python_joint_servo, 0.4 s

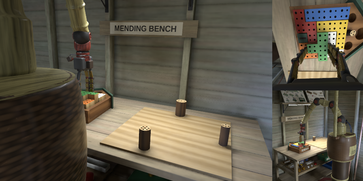R joints -22 31 38 81 -1 28 108, 581 217 963, 2 0 -100, 100 8 2, 78. Torso joints 417. Base. Camera -205 -421 1240, 88 39 -26, 41 -91 3
arm.servo_j([-0.377, 0.537, 0.666, 1.417, -0.014, 0.497, 1.883])
arm.gripper.move(0.078)
torso.move(0.417)
base.move(0.000, 0.000, 0.000)

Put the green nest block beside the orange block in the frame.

arm.servo_j([-0.376, 0.555, 0.672, 1.408, -0.006, 0.482, 1.873])
arm.gripper.move(0.069)
